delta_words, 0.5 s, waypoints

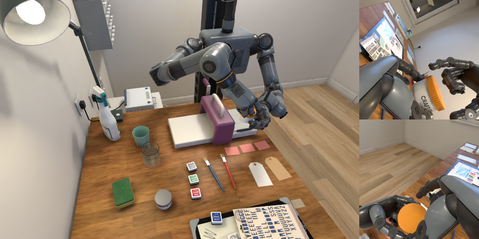R 243 441 547, 35 89 29, 54 6 -84, 52, tips 17 0 123, 28 93 125, 6 44 75, -13 40 67. L 253 488 551, -92 -20 -32, -30 -15 94, 33, tips 16 -11 124, 26 -75 125, 6 -45 64, -14 -43 57. Camera 1446, 0 67 74, 100 0 0

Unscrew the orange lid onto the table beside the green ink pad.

R right 1 up 13 away 6 tipnear 4 cw 43 tipleft 13 close 1t500500500i501500500m500500500r500500500 L right 0 tipaway 0 close 15t506464492i497534488m500500500r500500500
